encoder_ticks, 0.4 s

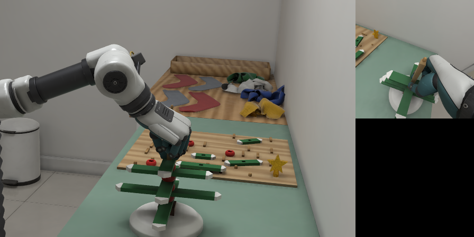R joints 37 47 76 54 -74 18, 574 -512 163, 11 38 -92, 94 -35 -3, 3, tips 15 32 124, 17 56 125, 7 45 64, -10 43 56, -22 42 51. Torso joints 304. Base. Camera 358 -1463 513, 22 94 -27, 97 -22 5
2466,2580,2911,2666,1211,2257,3,15,32,124,17,56,125,7,45,64,-10,43,56,-22,42,51,304,0,0,2048

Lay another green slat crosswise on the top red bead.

2467,2579,2911,2665,1210,2257,15,15,23,124,15,70,125,7,45,69,-10,42,62,-21,39,55,304,0,0,2048
